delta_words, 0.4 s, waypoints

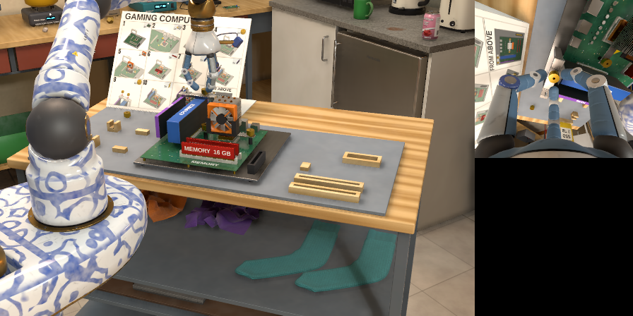R -96 503 1527, -1 100 0, -50 0 -87, 28, tips 0 -22 146, 19 10 146, -19 11 147. Base. Camera 638, -1 43 90, 100 2 0

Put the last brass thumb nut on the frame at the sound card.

R up 16 tipaway 0 open 1t500500500i501500500m501501500
